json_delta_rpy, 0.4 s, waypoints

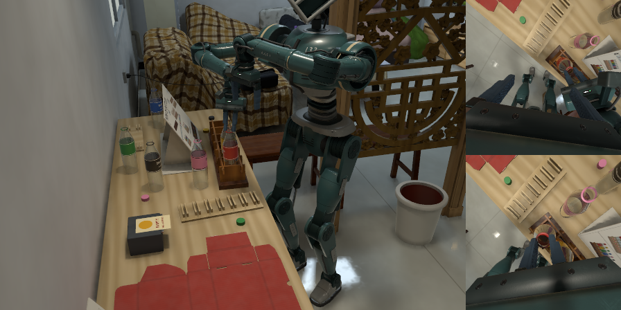R 417 -75 240, 25 16 -96, 54 -84 0, 23. L 413 25 380, 0 0 -100, 0 -100 0, 110. Base. Camera 1344 1170 971, -53 -70 -48, -78 62 -4

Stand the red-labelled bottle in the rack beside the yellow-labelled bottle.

{"right": {"position": {"x": 0.1, "y": 0.1, "z": 0.5}, "rotation": {"roll": -0.4, "pitch": -0.1, "yaw": -0.5}, "grip": 0.40}, "left": {"position": {"x": 0.0, "y": -0.3, "z": 0.0}}, "base": {"forward": 0.0, "left": 0.2, "turn_left": 0.0}}
